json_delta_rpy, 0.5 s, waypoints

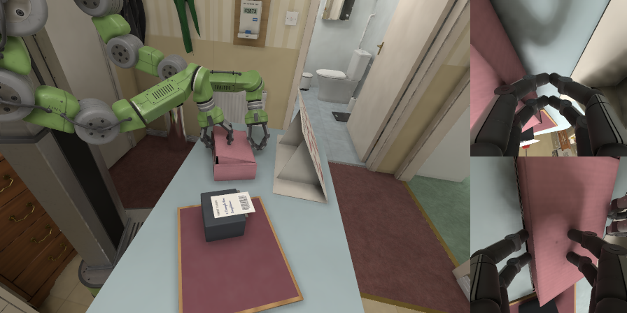R 465 -6 103, 30 1 -95, 95 2 30, 51, tips 19 -34 147, 18 34 146, -18 34 146, -18 -33 146. L 628 7 70, 13 -47 -88, 97 -14 21, 0, tips 19 7 146, 18 -6 146, -18 -6 146, -18 7 146. Base. Camera 428 -687 553, 12 79 -61, 99 -10 6

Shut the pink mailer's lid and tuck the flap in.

{"right": {"position": {"x": -7.6, "y": -0.4, "z": -14.1}, "rotation": {"roll": -0.9, "pitch": 21.6, "yaw": -0.1}, "grip": 0.39, "thumb": {"thumb_x": -0.2, "thumb_y": 1.0, "thumb_z": -1.0}, "index": {"index_x": 0.0, "index_y": -0.6, "index_z": 0.2}, "middle": {"middle_x": 0.0, "middle_y": -1.9, "middle_z": 0.4}, "ring": {"ring_x": 0.0, "ring_y": 1.5, "ring_z": -0.1}}, "left": {"position": {"x": -1.1, "y": -0.7, "z": -3.4}, "rotation": {"roll": 0.0, "pitch": 0.3, "yaw": 0.4}, "thumb": {"thumb_x": 0.0, "thumb_y": -2.0, "thumb_z": -1.0}, "index": {"index_x": 0.0, "index_y": 0.9, "index_z": -0.8}, "middle": {"middle_x": 0.0, "middle_y": 4.3, "middle_z": -1.9}, "ring": {"ring_x": 0.0, "ring_y": -3.0, "ring_z": -2.0}}, "base": {"forward": 0.1, "left": -0.1, "turn_left": 0.0}}
